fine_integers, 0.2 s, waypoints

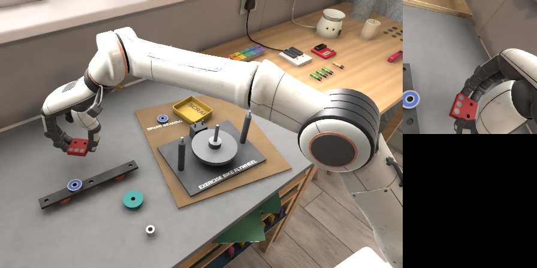R 709 456 69, -2 0 -100, 63 78 -1, 40, tips 21 34 176, 34 95 179, 9 96 178, -15 60 80, -31 60 72. Base. Camera 125 488 641, 59 -40 -70, -50 -86 7
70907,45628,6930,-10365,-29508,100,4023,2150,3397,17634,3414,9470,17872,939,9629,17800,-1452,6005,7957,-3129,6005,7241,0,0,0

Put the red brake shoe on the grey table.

71568,48442,4732,-11402,-29269,-39,2556,2243,4958,17355,3279,8481,17639,901,8925,17581,-1447,5960,7985,-3048,5956,7274,-7,-1,-2
